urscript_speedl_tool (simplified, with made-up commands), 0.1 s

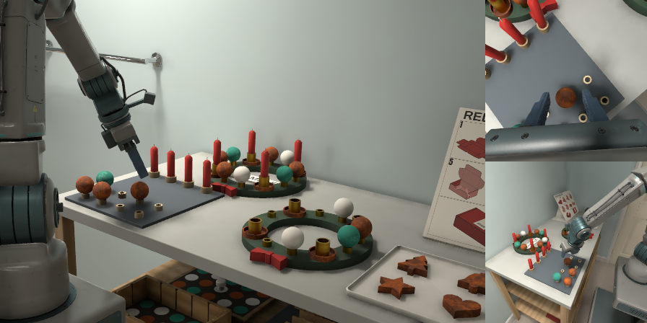R -223 395 1277, 37 92 13, 32 0 -95, 52. Base. Camera 491, 1 28 96, 100 -3 0

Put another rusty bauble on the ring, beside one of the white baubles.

speedl(in_tool([-0.006, -0.005, 0.009, 0.00, 0.00, 0.00]), a=5)
rq_move(135)
set_base([0.000, 0.000, 0.00])
